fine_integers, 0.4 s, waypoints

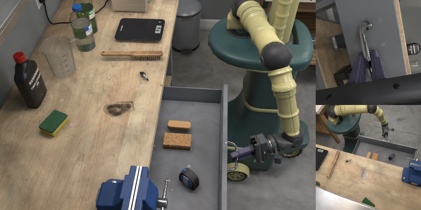R 83 580 777, 92 34 -19, 21 0 98, 11. Camera 204 1360 1895, 13 -67 -74, -99 -13 -5
8348,58007,77663,12084,16036,13914,1120

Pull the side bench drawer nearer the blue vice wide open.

2533,57881,77629,12046,16105,13956,27
